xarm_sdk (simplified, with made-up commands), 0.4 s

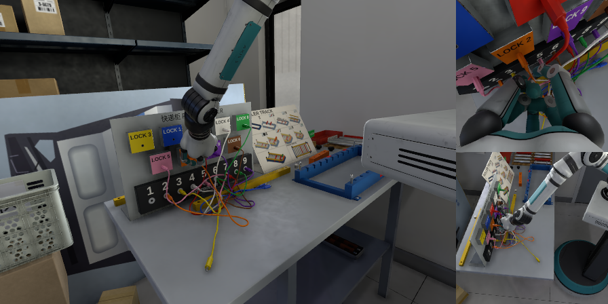R 599 424 163, 67 0 -74, -64 -50 -58, 25, tips 0 17 120, 15 -5 147, -15 -21 75, 13 -15 97, -15 -5 147. Base. Camera -130 504 386, 94 -23 -27, -26 -96 -7
arm.set_servo_cartesian([599.0, 424.2, 163.1, -141.8, -19.9, -66.8])
arm.set_gripper_position(136)
arm.move_thumb(0.0, 16.8, 120.5)
arm.move_index(15.0, -5.0, 146.7)
arm.move_middle(-14.9, -21.0, 74.7)
arm.move_ring(12.8, -14.7, 97.1)
arm.move_little(-15.1, -5.0, 146.6)
base.move(0.0, 0.0, 0.0)

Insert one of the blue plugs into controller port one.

arm.set_servo_cartesian([543.5, 398.5, 190.7, -146.2, -25.4, -53.8])
arm.set_gripper_position(170)
arm.move_thumb(0.0, 27.8, 103.7)
arm.move_index(15.2, -5.0, 146.7)
arm.move_middle(-13.1, -18.1, 89.7)
arm.move_ring(12.0, -16.8, 93.2)
arm.move_little(-15.0, -4.8, 146.6)
